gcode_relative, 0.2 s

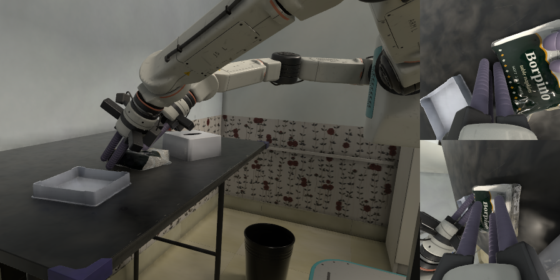R 660 419 799, 36 68 -64, 61 -69 -39, 29. L 669 515 771, 61 -1 -79, -17 -98 -11, 12. Camera 191 1028 953, 40 -90 -18, -91 -42 4

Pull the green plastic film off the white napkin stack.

T1 G91 G1 X0.1 Y-0.2 Z0.0 A0.0 B0.0 C0.0 S30.3
T2 G91 G1 X-0.4 Y-4.1 Z-0.4 A0.0 B0.0 C0.0 S13.6
